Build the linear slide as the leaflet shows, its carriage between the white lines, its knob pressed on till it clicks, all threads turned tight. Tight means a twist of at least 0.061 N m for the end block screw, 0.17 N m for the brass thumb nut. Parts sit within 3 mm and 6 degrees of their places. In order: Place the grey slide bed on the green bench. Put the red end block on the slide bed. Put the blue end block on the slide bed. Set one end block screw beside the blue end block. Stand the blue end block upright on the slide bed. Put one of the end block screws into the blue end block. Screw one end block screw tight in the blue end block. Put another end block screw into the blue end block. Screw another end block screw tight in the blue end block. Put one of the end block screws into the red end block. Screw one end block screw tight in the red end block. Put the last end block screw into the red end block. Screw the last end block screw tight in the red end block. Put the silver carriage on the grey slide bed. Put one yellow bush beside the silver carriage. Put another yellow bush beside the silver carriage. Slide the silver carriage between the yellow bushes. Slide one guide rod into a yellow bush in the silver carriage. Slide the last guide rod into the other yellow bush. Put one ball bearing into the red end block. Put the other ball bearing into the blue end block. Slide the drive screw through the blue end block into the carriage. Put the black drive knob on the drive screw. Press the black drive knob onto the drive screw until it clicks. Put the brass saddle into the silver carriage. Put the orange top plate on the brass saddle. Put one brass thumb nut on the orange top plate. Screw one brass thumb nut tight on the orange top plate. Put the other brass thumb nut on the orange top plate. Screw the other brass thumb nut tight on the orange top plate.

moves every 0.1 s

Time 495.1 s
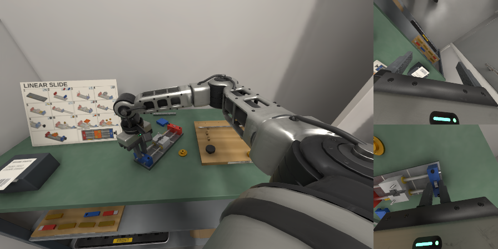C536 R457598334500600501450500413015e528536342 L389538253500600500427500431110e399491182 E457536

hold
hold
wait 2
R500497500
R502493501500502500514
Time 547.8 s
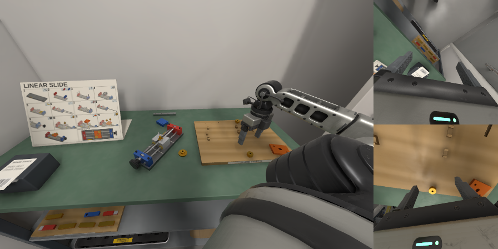C536 R571593351500600500592500540090e610547291 L389538253500600500427500431110e399491182 E457536

R553505496500526499500
R553506496500526499500e506495476
R552506497500525500500e505492480
R548507497500523500500e503497484
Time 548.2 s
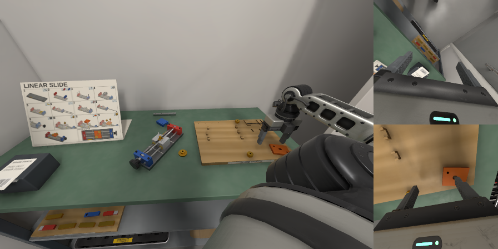C536 R595596349500600500600500501090e613547280 L389538253500600500427500431110e399491182 E457536

R541509497500520499500e501502489
R524506498500512499500
R507502499
R500500500
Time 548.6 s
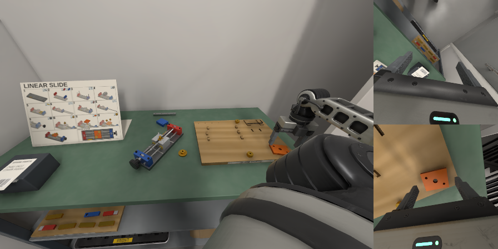C536 R606598348500600500598500482090e613547277 L389538253500600500427500431110e399491182 E457536

hold
hold
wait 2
R499500501
hold
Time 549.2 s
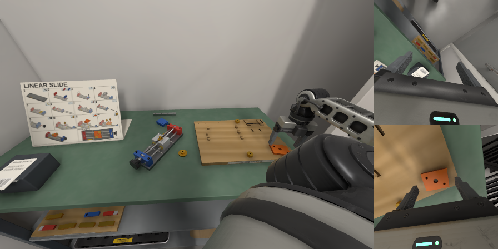C536 R606598348500600500598500482090e613547277 L389538253500600500427500431110e399491182 E457536

hold
hold
R500510499
R500519499
R500519499
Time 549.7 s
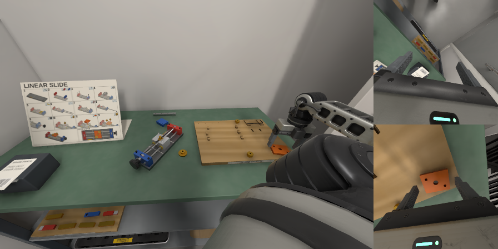C536 R606602348500600500598500482090e613548277 L389538253500600500427500431110e399491182 E457536

R500513500
R500506500
hold
R500500500
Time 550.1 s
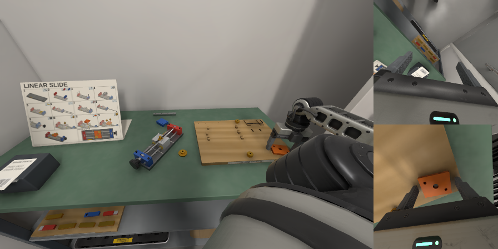C536 R606606348500600500598500482090e613548277 L389538253500600500427500431110e399491182 E457536

R500500500500500500460
R500500500500500500460
R500500500500500500460
R500500500500500500490
R500500500500500500490
R500500500500500500490
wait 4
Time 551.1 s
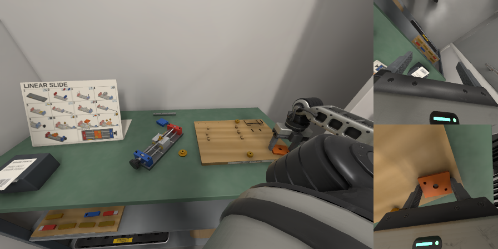C536 R606606348500600500598500482070e613548277 L389538253500600500427500431110e399491182 E457536

R492491501500494500500e500500501
R481483503500487500500e500498505
R466482506500479500500e499497512
R454486507500471500500
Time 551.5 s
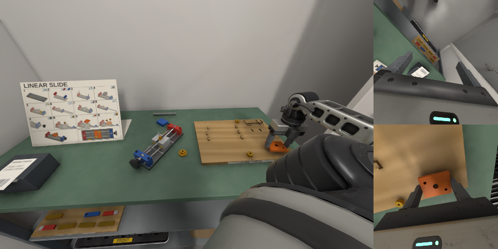C536 R597600349500600500600500501070e613548279 L389538253500600500427500431110e399491182 E457536

R448490508500468500500
R448492508500468500500e495494528
R448492508500468501500e493495530
R447492508500467501500e491495532
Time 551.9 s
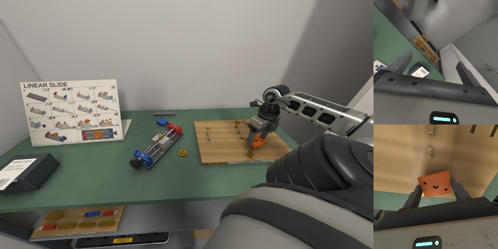C536 R575596353500600500588500548070e611544290 L389538253500600500427500431110e399491182 E457536

R447493508500467500500
R447494508500468500500
R447494508500468500500
R447494509500468501500
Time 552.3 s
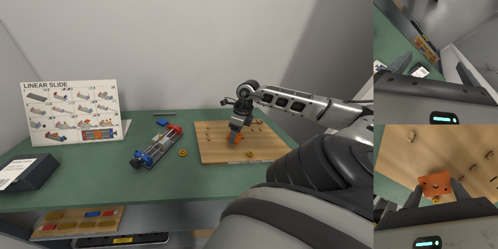C536 R554594356501600500559499581070e604539307 L389538253500600500427500431110e399491182 E457536

R448495508500468501500
R448495508500468500500
R447495508500468500500
R447495509500468500500
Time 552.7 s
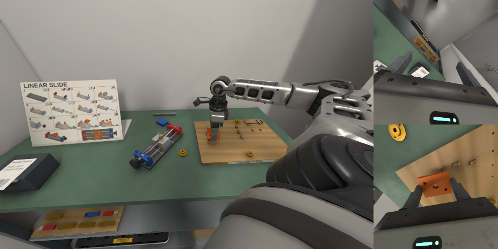C536 R528591360500600500507500600070e590533324 L389538253500600500427500431110e399491182 E457536

R447495509500468500500
R447495508500468501500e457485527
R447496508500468501500
R447496509501468500500
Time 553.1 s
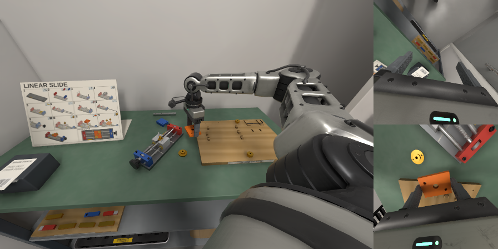C536 R505590363500600500459500591070e571527337 L389538253500600500427500431110e399491182 E457536

R447497508501468500500
R448498508500468501500
R452500508500470501500
R459502507501474500500
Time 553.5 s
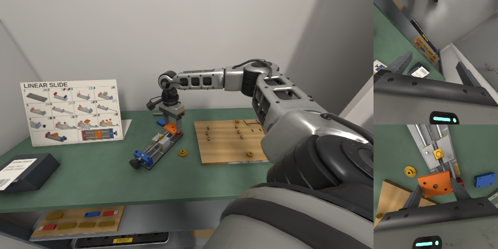C536 R482589367500600500422500562070e549526342 L389538253500600500427500431110e399491182 E457536

R476503503501485500500
R493501501
hold
R501499500
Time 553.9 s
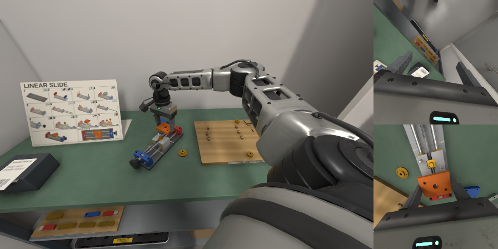C536 R476590368500600501414500551070e543526343 L389538253500600500427500431110e399491182 E457536

hold
hold
R497500494
R493500488499499500500e495497500
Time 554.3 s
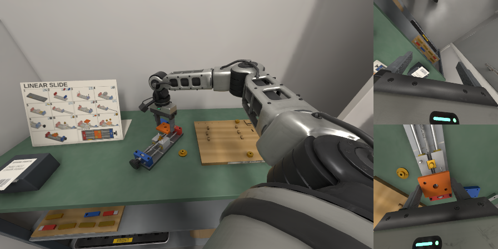C536 R475590367500600501414500551070e543526343 L389538253500600500427500431110e399491182 E457536

R492500486e494496500
R493500487
R494501489
R494502491
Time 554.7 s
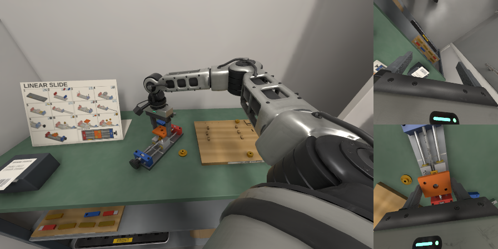C536 R472590361500600500414500551070e541525343 L389538253500600500427500431110e399491182 E457536

R495503492
R496504494
R498503497
hold
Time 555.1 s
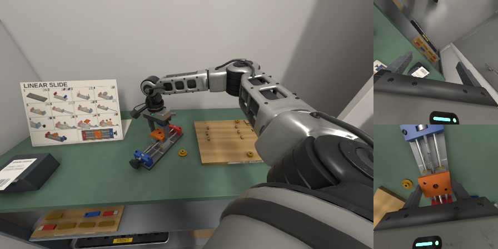C536 R471591359500600500414500551070e540526343 L389538253500600500427500431110e399491182 E457536

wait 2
R500501499
R501503499
R501505500
R500505500
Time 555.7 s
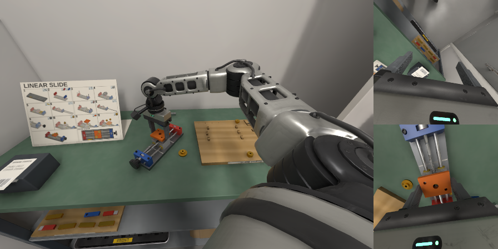C536 R471593358500600500414500551070e540526343 L389538253500600500427500431110e399491182 E457536

R500505500
R500506500
R500505500
R500505500
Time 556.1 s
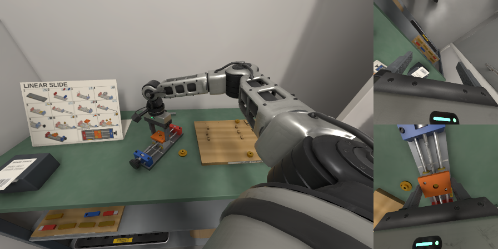C536 R471595358500600500414500551070e540527343 L389538253500600500427500431110e399491182 E457536

R500505500
R500505500
hold
R500500500
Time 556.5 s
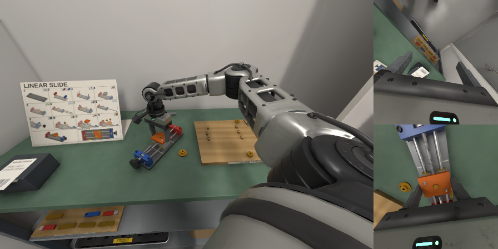C536 R471597359500600500414500551070e540528343 L389538253500600500427500431110e399491182 E457536

hold
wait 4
R500500500500500500510
R500500500500500500508
hold
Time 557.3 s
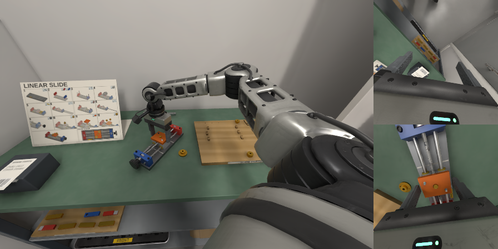C536 R471597359500600500414500551078e540528343 L389538253500600500427500431110e399491182 E457536

hold
hold
hold
R502488499500502500500
R507476498500505500500
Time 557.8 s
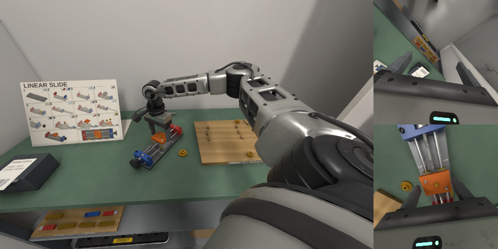C536 R471593358500600500415500552078e540527343 L389538253500600500427500431110e399491182 E457536

R522474496500509500500
R539480493500512499467
R548487491500514500500
R550494490500514500500
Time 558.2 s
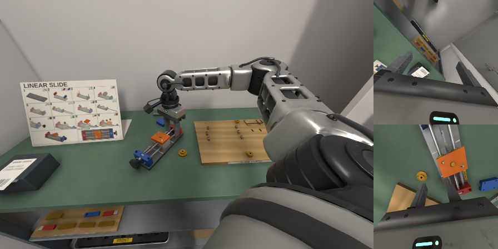C536 R488586355500600501426499567045e556524341 L389538253500600500427500431110e399491182 E457536

R551498490499514499500
R551501490499514499500
R551502490500514500500
R551503489500514500500
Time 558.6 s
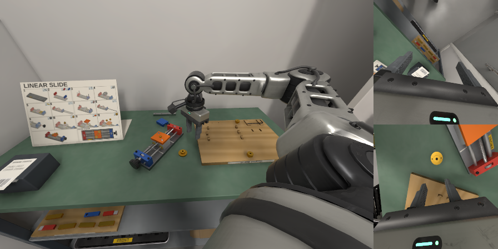C536 R511586351500600501442499581045e578529333 L389538253500600500427500431110e399491182 E457536

R551504489499514499500
R551505490499514499500
R551506490500514499500
R550507490500514500500e534520458
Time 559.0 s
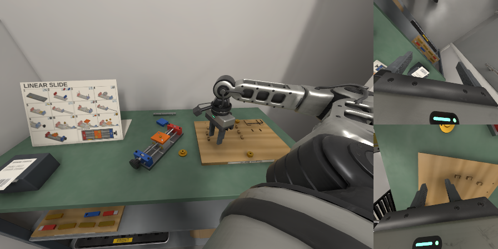C536 R533588346500600500461500592045e596535318 L389538253500600500427500431110e399491182 E457536

R550507490500514500500
R550507490500513500500
R551508490500513499500
R549509490499514499500e517514454
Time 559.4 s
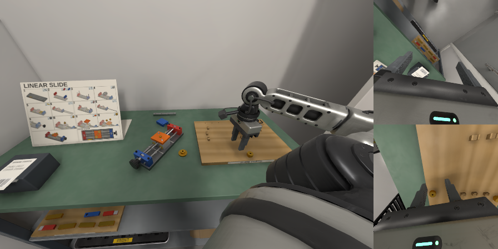C536 R555592342500600500480500598045e609543297 L389538253500600500427500431110e399491182 E457536

R545511491499513499500
R537512493500511499500
R522508496500506499500
R507502499500502500500
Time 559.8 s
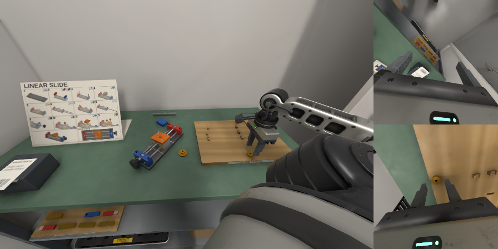C536 R568596339500600500493500600045e612546283 L389538253500600500427500431110e399491182 E457536

hold
hold
R500511501
R500521502e500503500
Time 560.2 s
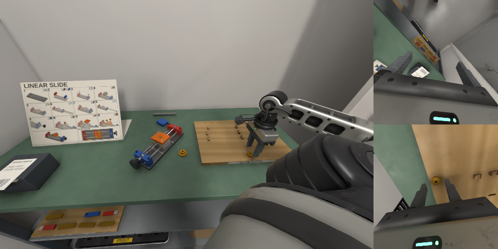C536 R568599340500600500494500600045e612546283 L389538253500600500427500431110e399491182 E457536

R500521501
R500514500501500500500
R500507500
hold
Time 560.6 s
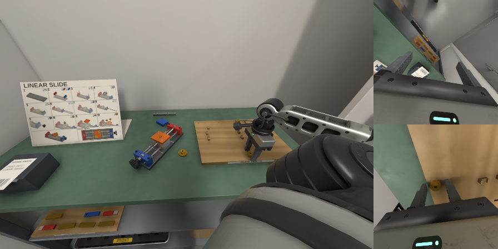C536 R568604340500600500494500600045e612547283 L389538253500600500427500431110e399491182 E457536

hold
R500500500500500500460
R500500500500500500460
R500500500500500500464
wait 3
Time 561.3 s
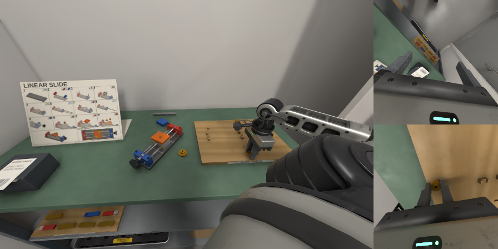C536 R568604340500600500494500600024e612547283 L389538253500600500427500431110e399491182 E457536

R493490500500503500500
R484482500500507500500
R470481501500512500500e494499524
R458484502499516500500e490498536
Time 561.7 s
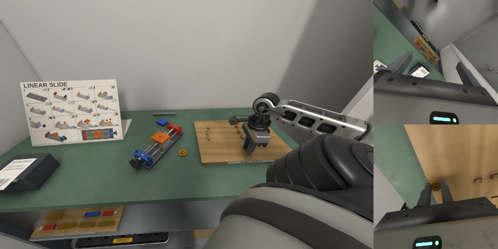C536 R561598340500600500504500600024e611546288 L389538253500600500427500431110e399491182 E457536

R451487503500517500500e485494544
R450490503500518500500
R450491502500518501500
R450491502500518501500
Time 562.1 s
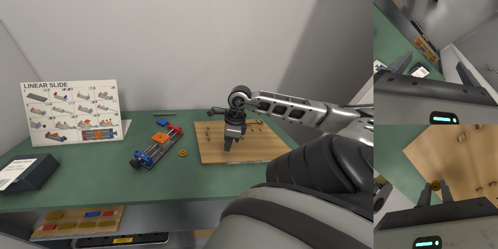C536 R539593341501600500530500595024e603541308 L389539253500600500427500431110e399491182 E457536

R450492503500518501500
R449493503500518501500
R449493502500518500500
R450493502500519500500
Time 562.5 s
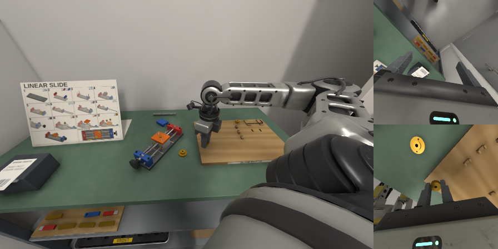C536 R517590342501600500554500584024e587532327 L389538253500600500427500431110e399491182 E457536

R450494502500519501500
R449494502500518501500
R449495502500518500500e450482521
R450496503500517500500e450484516
